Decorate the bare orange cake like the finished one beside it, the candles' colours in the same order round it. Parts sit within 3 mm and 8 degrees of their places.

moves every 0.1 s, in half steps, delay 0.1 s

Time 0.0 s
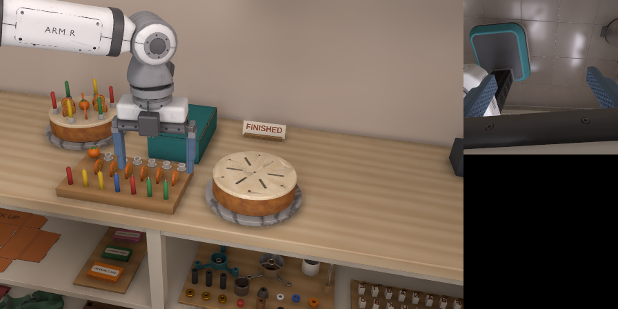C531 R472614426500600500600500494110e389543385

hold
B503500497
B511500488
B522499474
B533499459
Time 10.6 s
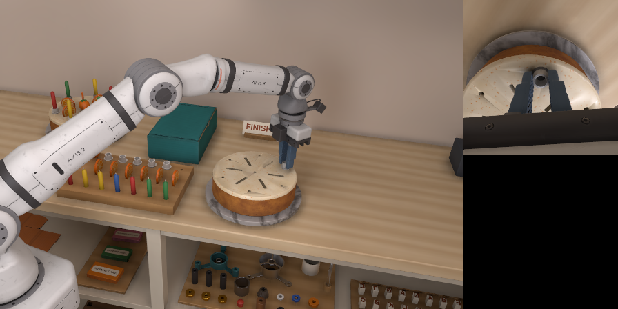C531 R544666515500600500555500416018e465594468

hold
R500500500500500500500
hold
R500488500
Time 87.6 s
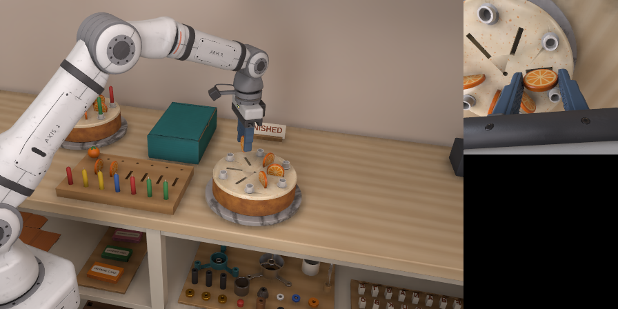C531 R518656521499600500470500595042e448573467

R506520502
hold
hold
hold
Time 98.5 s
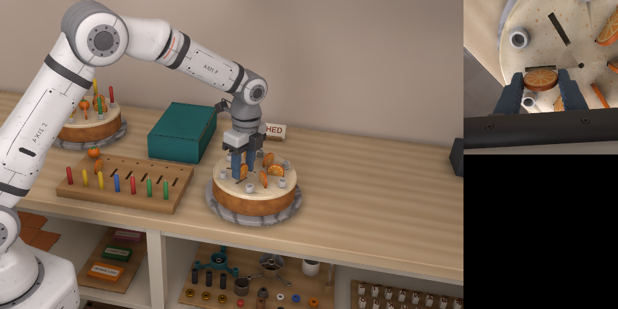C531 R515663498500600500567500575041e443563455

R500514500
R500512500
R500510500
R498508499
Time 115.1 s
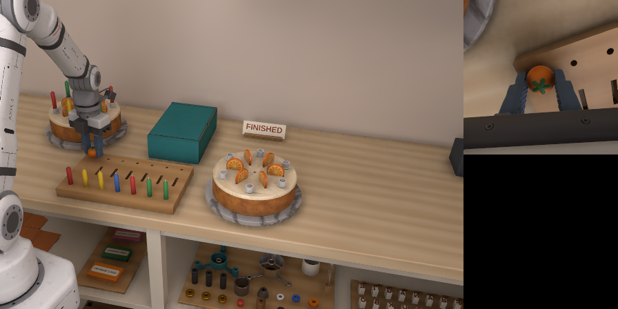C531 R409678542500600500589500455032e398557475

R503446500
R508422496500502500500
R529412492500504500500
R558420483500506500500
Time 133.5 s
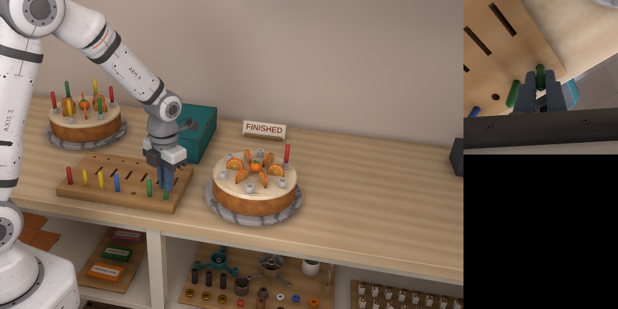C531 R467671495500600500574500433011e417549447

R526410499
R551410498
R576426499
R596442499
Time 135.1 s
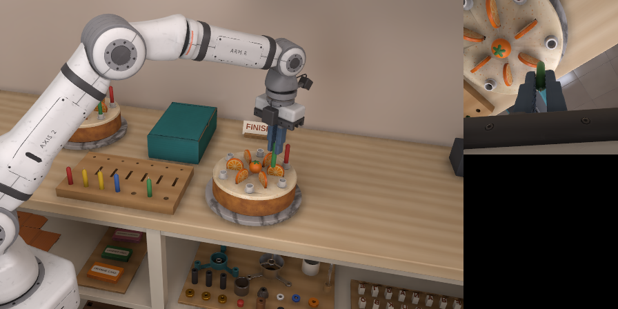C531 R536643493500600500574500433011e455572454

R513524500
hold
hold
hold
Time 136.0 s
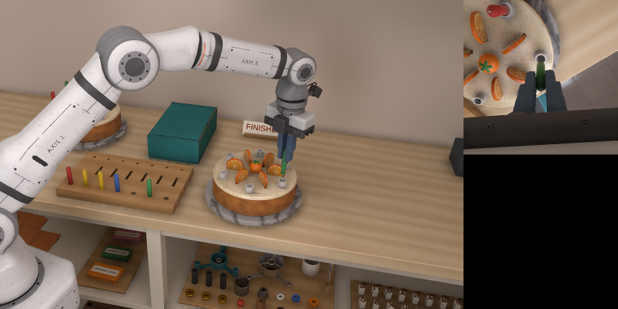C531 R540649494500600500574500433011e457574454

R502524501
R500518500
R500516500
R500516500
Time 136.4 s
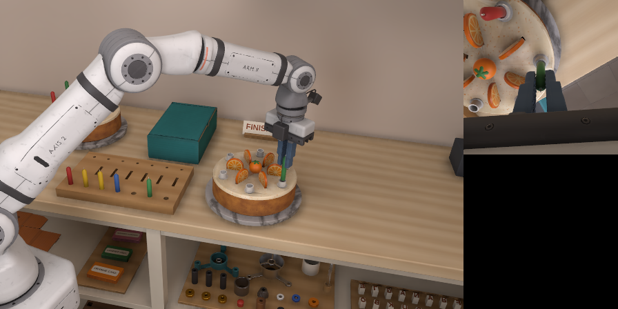C531 R540653494500600500574500433011e458575455

R500514500
R500510500
R501506498
R501504498
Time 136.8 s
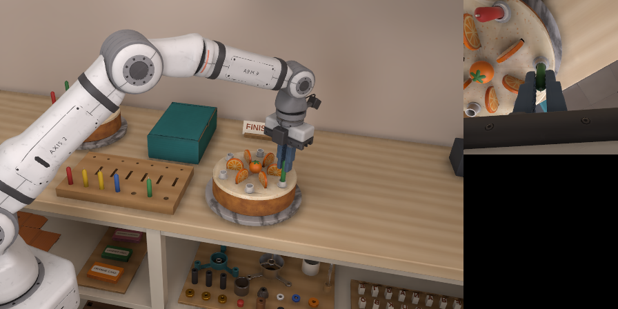C531 R540655494500600500574500433011e458576455

hold
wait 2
R498500499500500500513
hold
hold
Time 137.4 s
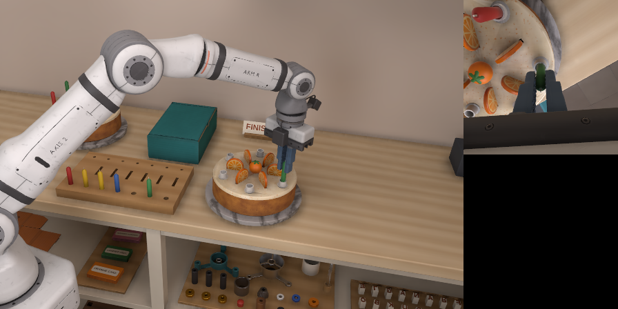C531 R540656494500600500574500433014e458576455

R500498500
hold
hold
R500490500
R500472500
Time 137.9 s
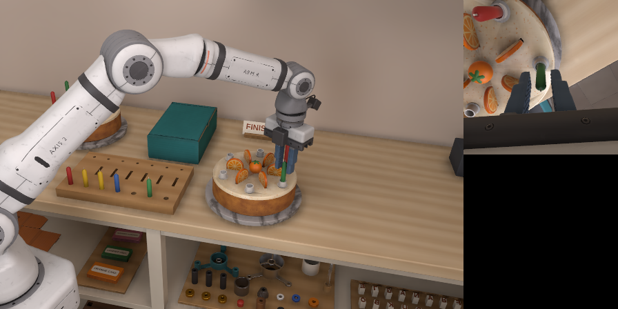C531 R540656494500600500574500433024e458576455

R500452500
R499440502
R482448501
R449466504
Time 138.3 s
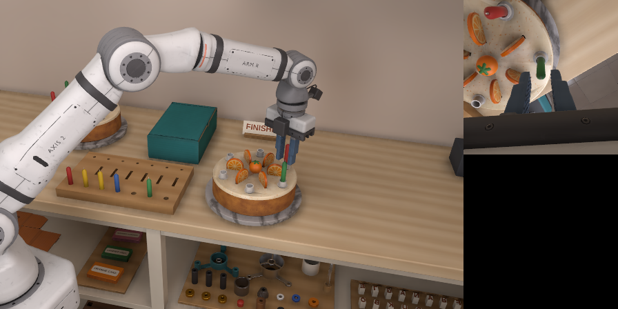C531 R540646494500600500574500433024e456573454

R416484505
R397496508
R388504509
R386508509
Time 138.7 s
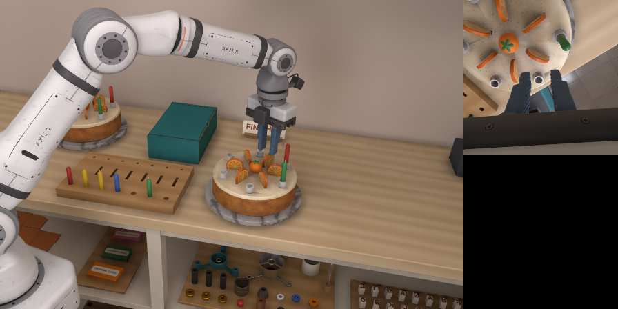C531 R523643495501600500574500433024e442561451

R386508509
R387510510
R388512509
R388512509
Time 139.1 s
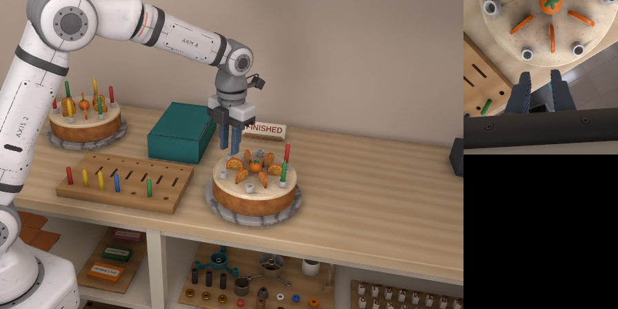C531 R500646497501600500574500433024e427552448

R388512509
R388514509
R387516508
R387516508
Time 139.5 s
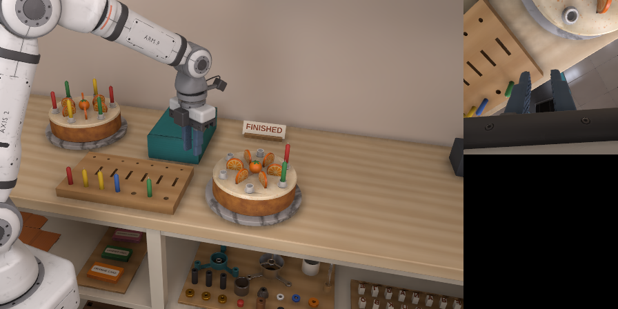C531 R477649499501600500574500433024e414547444

R388516509
R388518509
R388520509
R388520509
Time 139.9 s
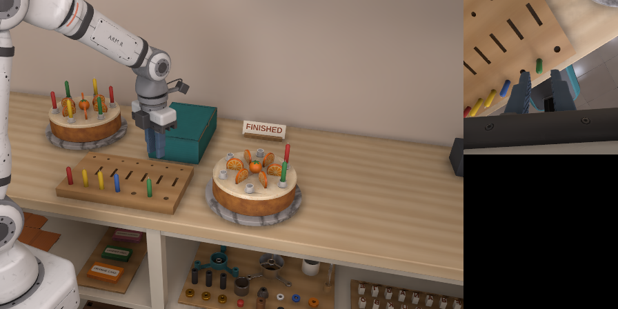C531 R455652501501600500574500433024e403544439

R390520510
R393524510
R404526508
R421528506
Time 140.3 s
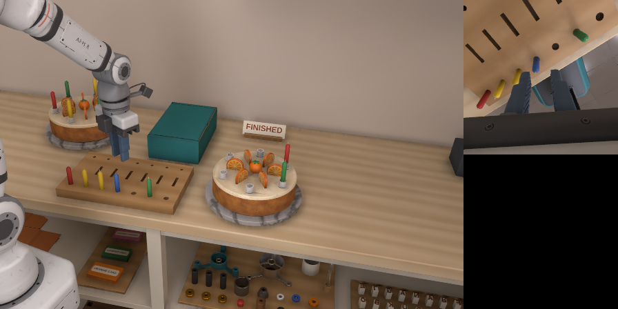C531 R433657503501600500574500433024e397543436

R448526506
R475526504
R494520501
hold
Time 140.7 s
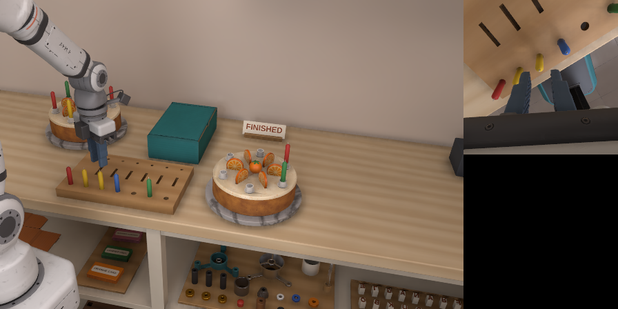C531 R423662503500600500574500433024e397543438

hold
R500500500
hold
R500504500
R499516502
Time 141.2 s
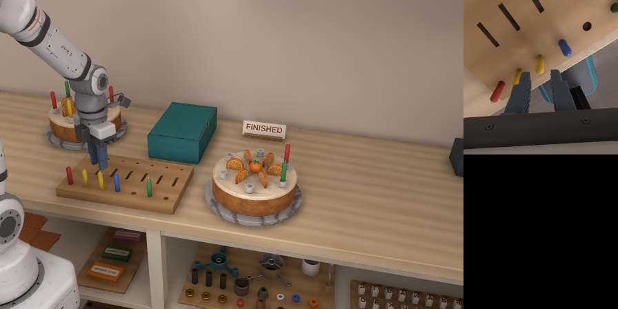C531 R424663503500600500574500433024e397544439

R499532502
R499544502
R498546499
R498534499
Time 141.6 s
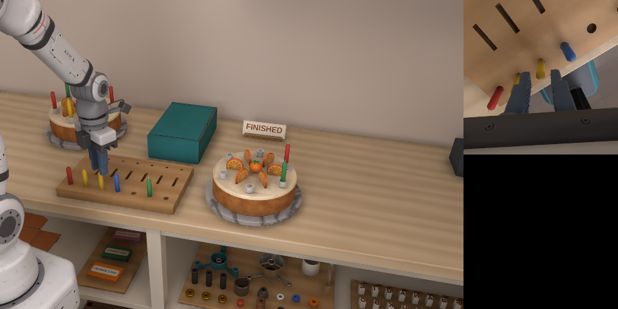C531 R423670504500600500574500433024e399545445

R500520500
R500508500
hold
hold
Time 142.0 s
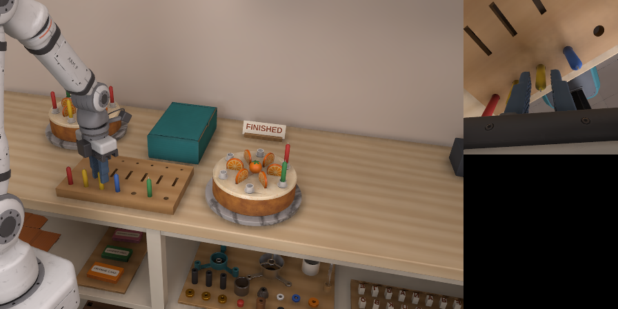C531 R423674504500600500574500433024e400546447

R500500500500500500476
hold
hold
hold
hold
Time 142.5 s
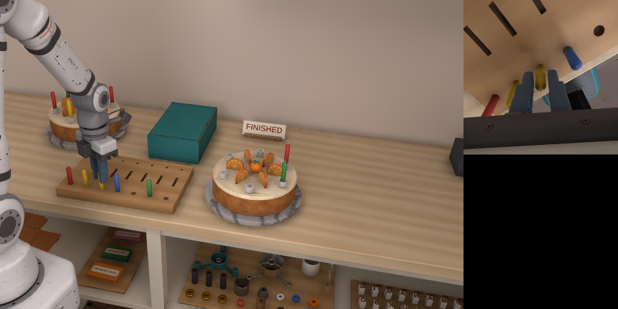C531 R423674504500600500574500433012e400546447

hold
R500496500
R500480500
R502458501
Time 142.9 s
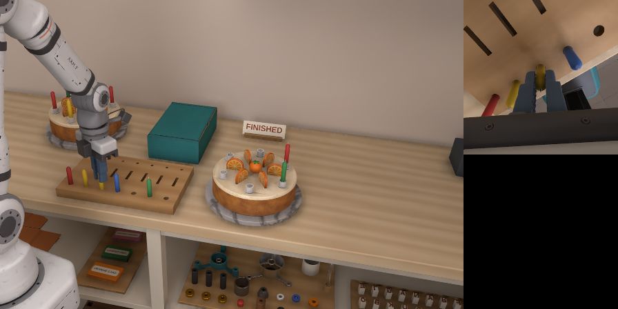C531 R423673504500600500574500433011e400545446

R506426502
R515404504
R540400510
R565412516
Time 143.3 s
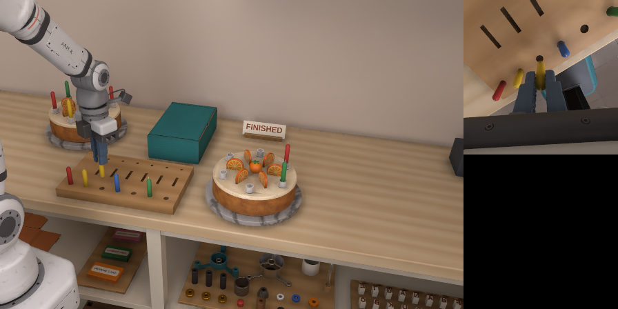C531 R427655504500600501574501433011e396543435

R588432523
R598448526
R605462526
R610470527
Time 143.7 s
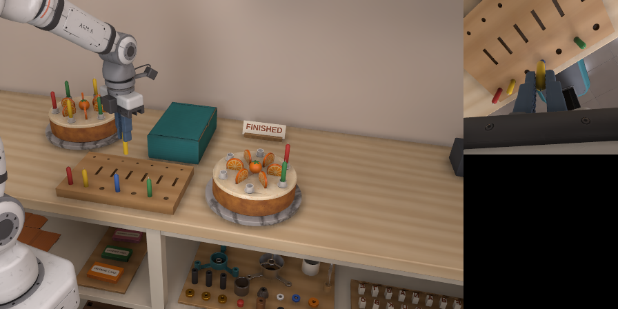C531 R445644509499600500574501433011e401544439

R611478528
R611482528
R611486528
R611490528
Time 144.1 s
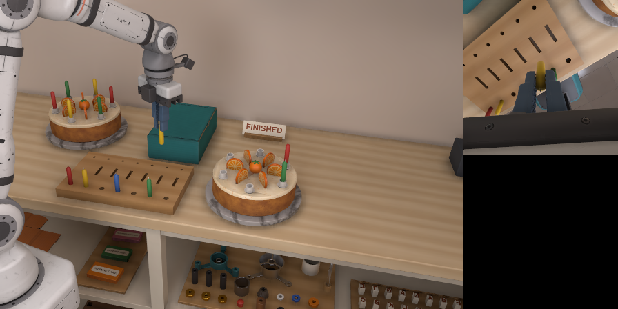C531 R468640515499600500574500433011e412548449

R612494527
R614498528
R614502528
R613504530
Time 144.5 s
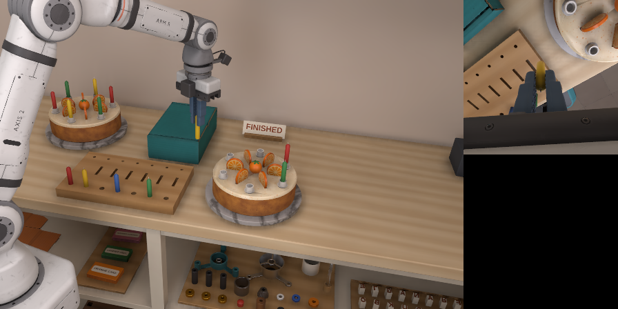C531 R491639520500600500574500433011e427556458

R611506528
R611510528
R610514527
R605518526
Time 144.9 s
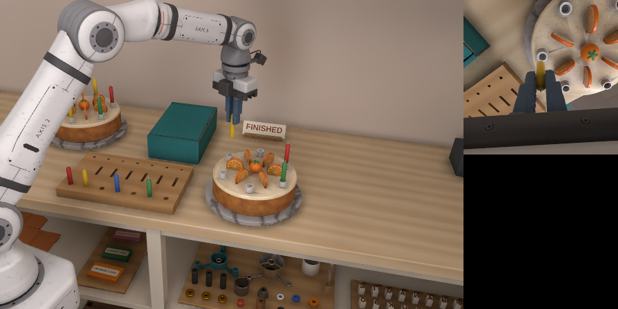C531 R513641526499600500574500433011e443569467

R590520523
R570524517
R538524509
R515522504
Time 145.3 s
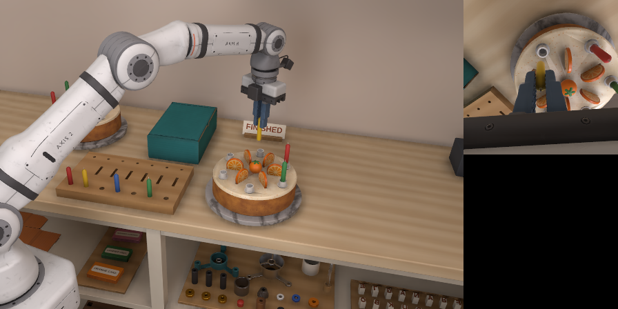C531 R528645529500600500574500433011e454584473

R500512500
hold
hold
R500500500
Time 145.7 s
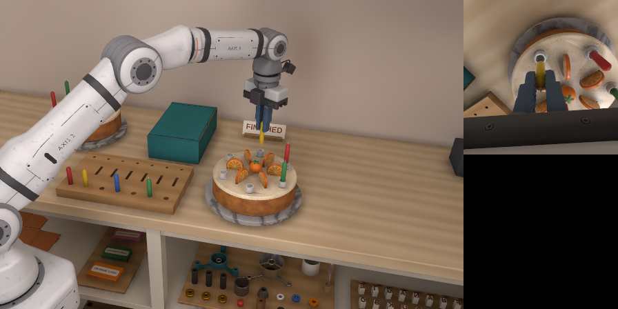C531 R528647530500600500574500433011e454584473

hold
R500506500
R499518502
R499524502
R499524502
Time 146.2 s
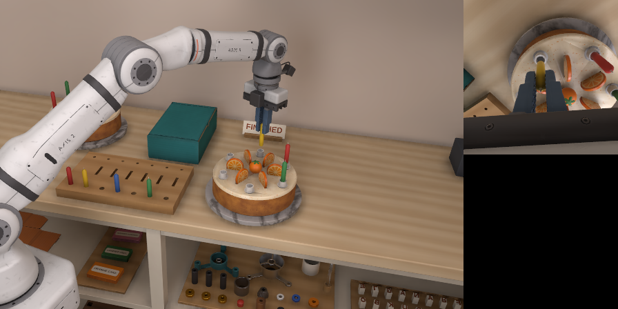C531 R528650530500600500574500433011e455584473

R500518500
R498516499
R500516500
R500514500
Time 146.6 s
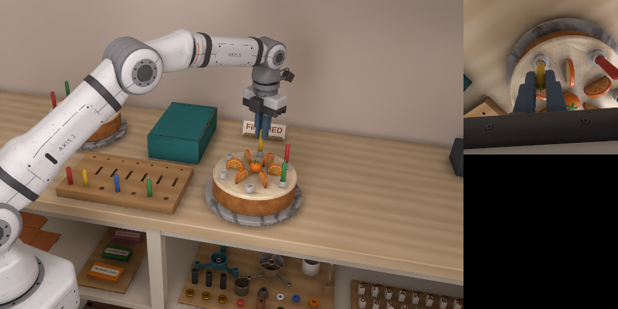C531 R528654530500600500574500433011e455585473

R501510498
R501506498
R500504500
hold
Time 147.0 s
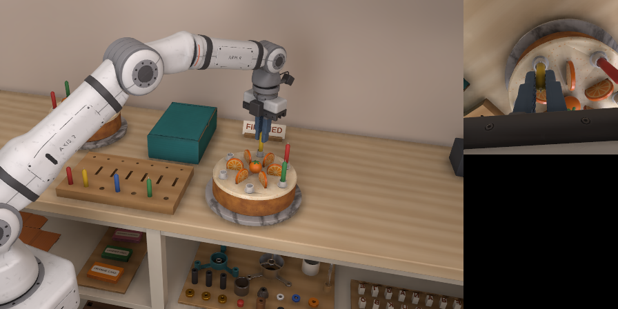C531 R528655530500600500574500433011e455585473

hold
hold
R500500497500500500513
hold
hold
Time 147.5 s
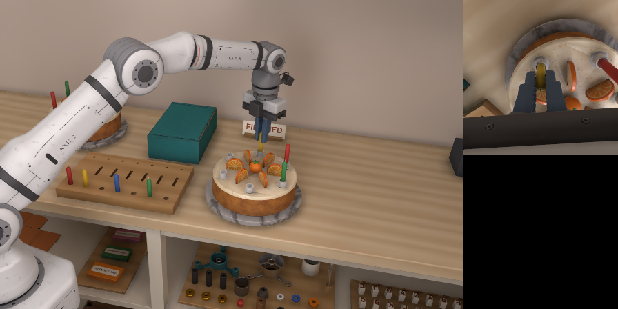C531 R528656530500600500574500433014e455585473

hold
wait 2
R500496500
R500480500
R500462500
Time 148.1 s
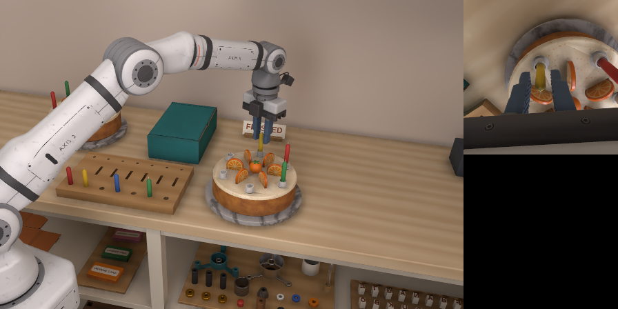C531 R528655530500600500574500433024e455585473

R500444500
R493440500
R465454494
R432476487
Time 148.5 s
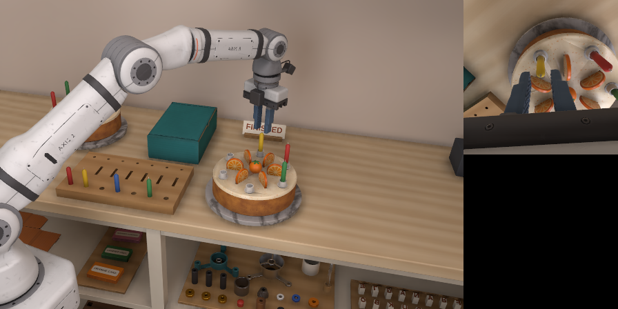C531 R527645530500600500574500433024e452581472

R406492479
R392500477
R388506476
R386508475
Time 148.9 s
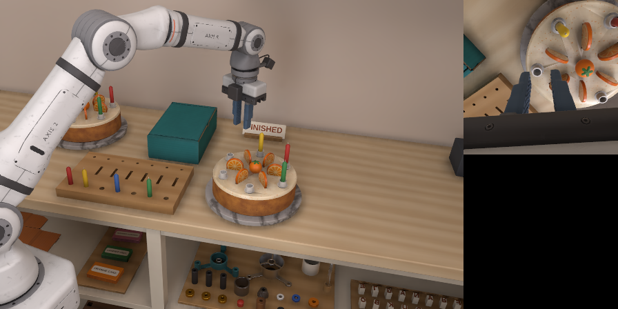C531 R508644526500600500574500433024e438565465

R388510476
R388510476
R388512476
R388514476
